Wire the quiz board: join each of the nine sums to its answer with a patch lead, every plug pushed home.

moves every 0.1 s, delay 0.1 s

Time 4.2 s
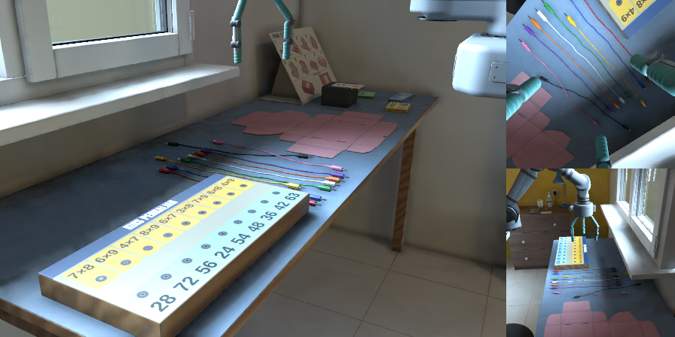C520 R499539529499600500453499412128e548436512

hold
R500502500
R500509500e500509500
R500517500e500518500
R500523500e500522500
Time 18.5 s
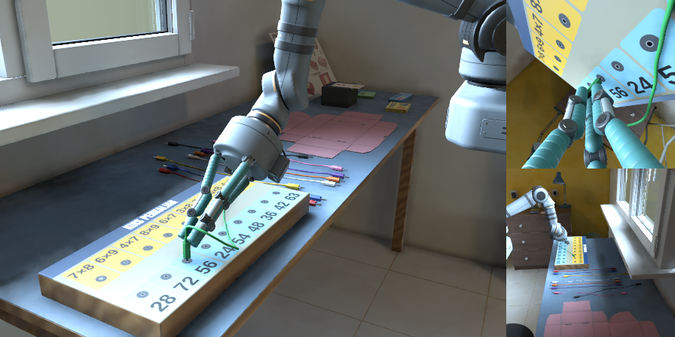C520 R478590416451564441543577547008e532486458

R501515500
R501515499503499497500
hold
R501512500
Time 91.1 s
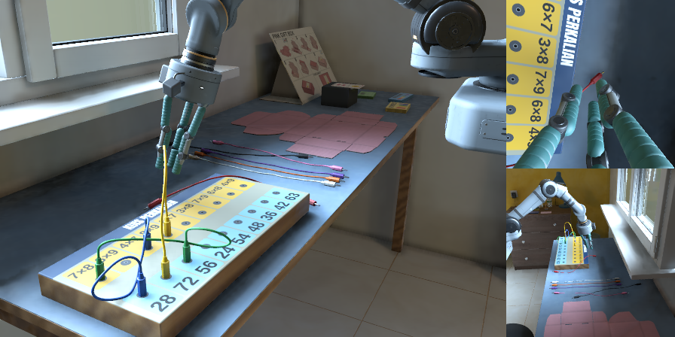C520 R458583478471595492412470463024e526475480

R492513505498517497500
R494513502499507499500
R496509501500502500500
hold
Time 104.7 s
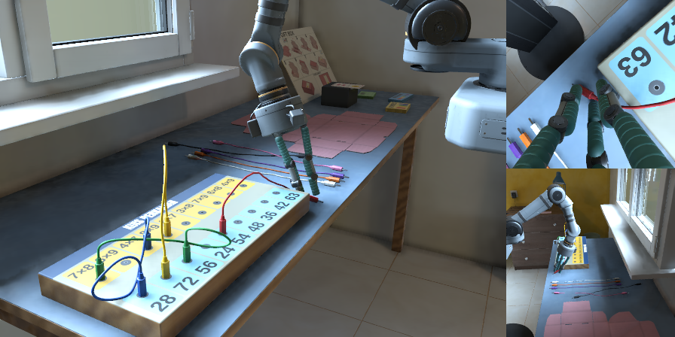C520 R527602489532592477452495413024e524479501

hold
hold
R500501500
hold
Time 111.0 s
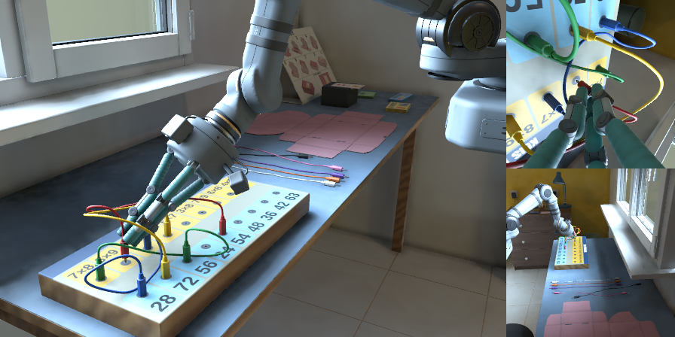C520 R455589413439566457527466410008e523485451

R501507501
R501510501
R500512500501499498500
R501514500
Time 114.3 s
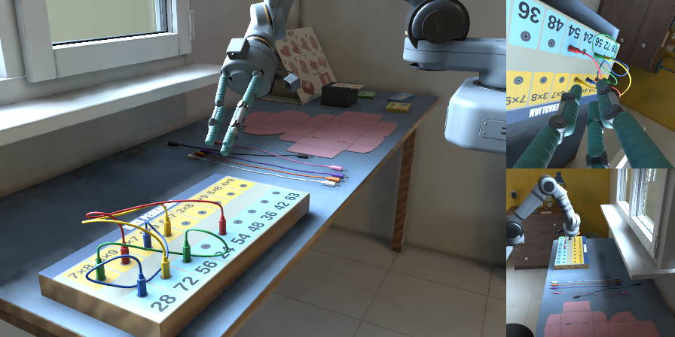C520 R488566459476564427565455439024e536466503

R537521557505476487500
R536521557509477485500
R535521557512480483500
R535521555516482482500
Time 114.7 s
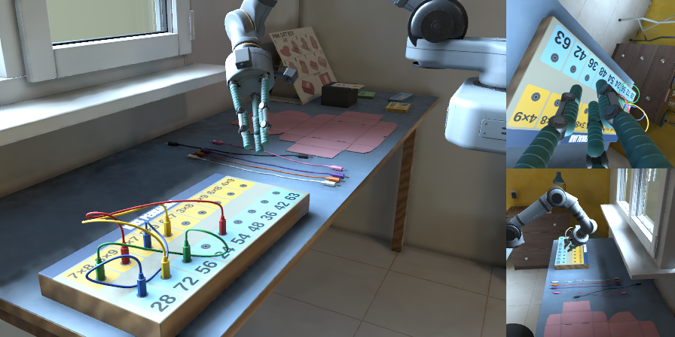C520 R503574484514571431573445459024e532478520

R535521554518484482500
R535522553518487484500
R536524551517490486500
R537525545512493490500
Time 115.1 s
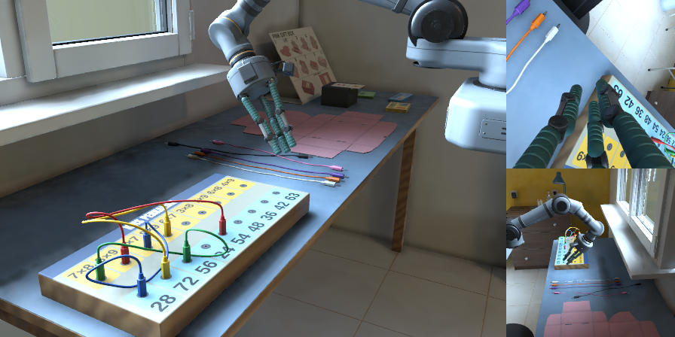C520 R518583507544578455567438460024e528487523

R534526536508496495500
R526522522504498498500
R516516508
R507509501
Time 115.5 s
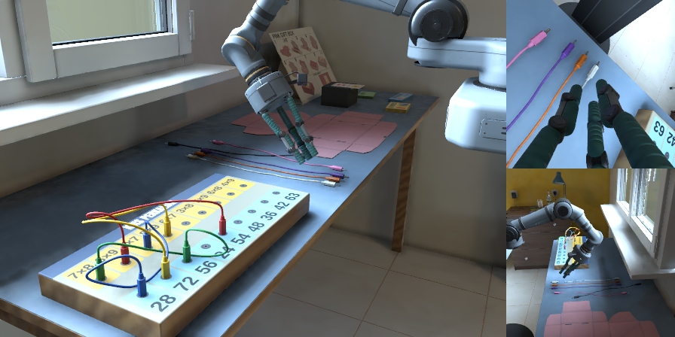C520 R531593519552578464565437457024e529491529

hold
hold
hold
R506507494501496500500
R512515488500492499500
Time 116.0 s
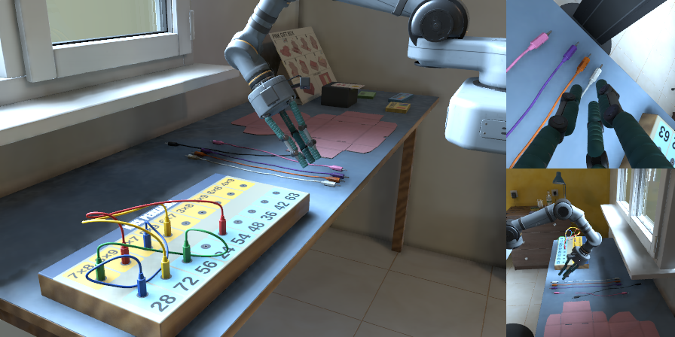C520 R532594519552578465565437457024e529492530

R514518487500492499500
R512517490500494500500
R509512494
R505507497500499500500
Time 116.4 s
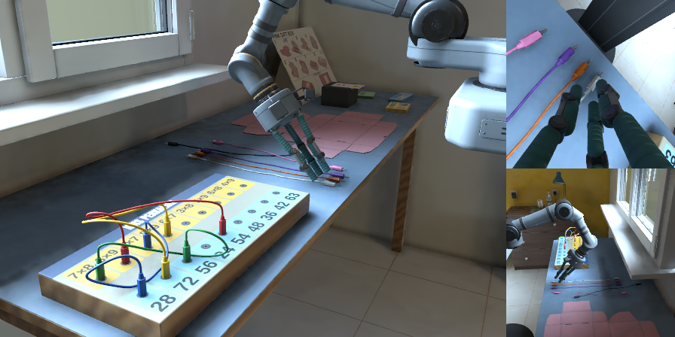C520 R537601515556578471569437464024e526494525

R503504498
R502503499500500500476
R502503499
hold
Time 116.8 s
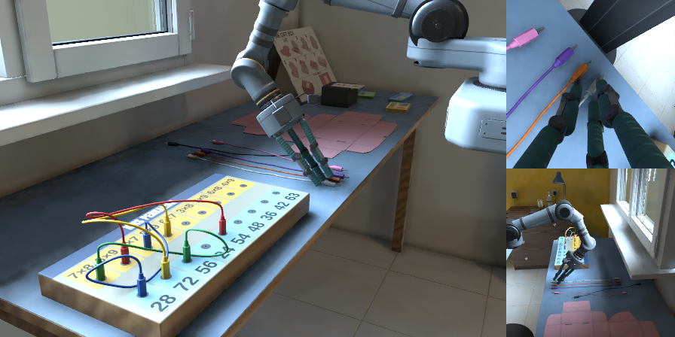C520 R539603514556578472569437465023e526495525

R502502500
hold
hold
hold
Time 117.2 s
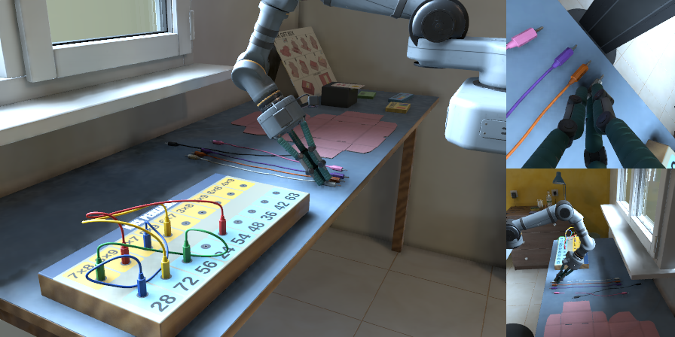C520 R539604513556578471569437465009e525495525

hold
hold
hold
hold
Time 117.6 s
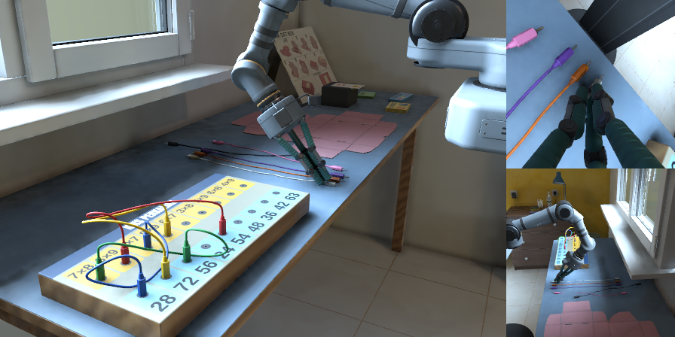C520 R539604513556578472569437465008e525495525

R498490498
R494479494502500501500
R485466486510501502500
R477459477518502504500
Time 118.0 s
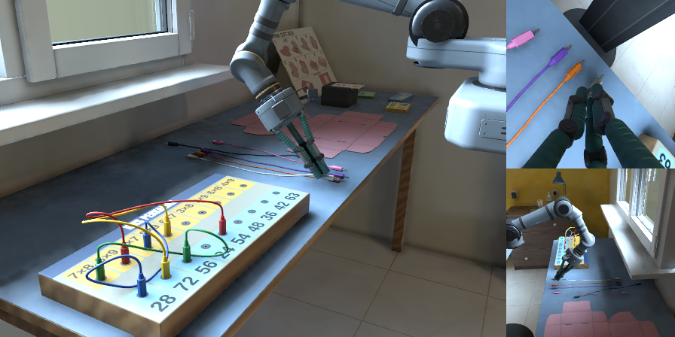C520 R537598512555579474570439462008e526491523

R471465470526502507500
R469475467532501510500
R467483466534499513500
R465488465533497517500
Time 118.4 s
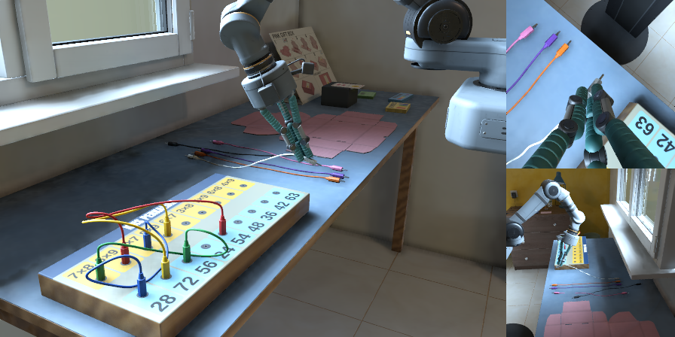C520 R525584499543590508575469441008e530473498

R464492465529495521500
R464494465525493525500
R465496467519493528500
R468497469513493530500
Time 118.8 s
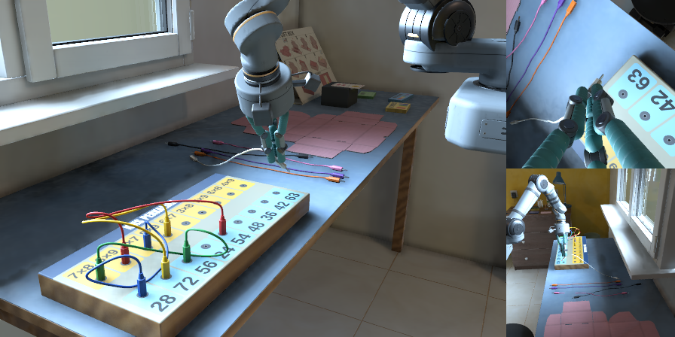C520 R510581483510588547581520445008e534469467

R470497471508494531500
R477498478504496525500
R489499489502499513500
hold
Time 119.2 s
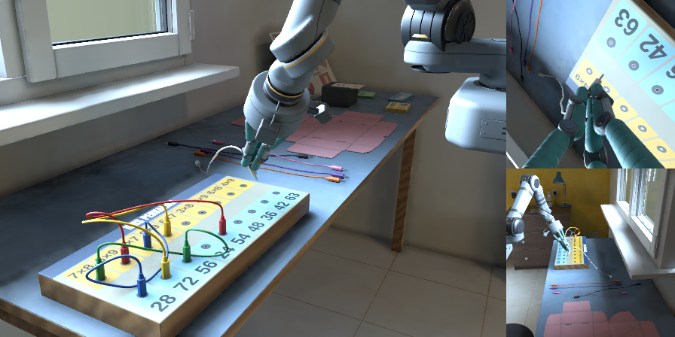C520 R499580472474579555570555455008e541470451

R500500501499500500500
hold
R500500501
R500500500
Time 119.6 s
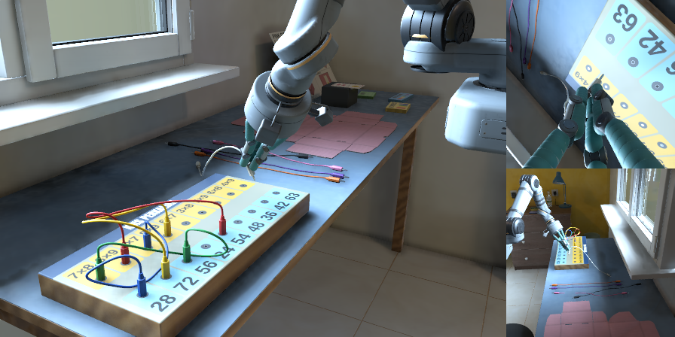C520 R499580472473579555569556454008e542470451

R495497495500500501500
R487494488500500502500
R476494479500501511500
R467496470500502523500
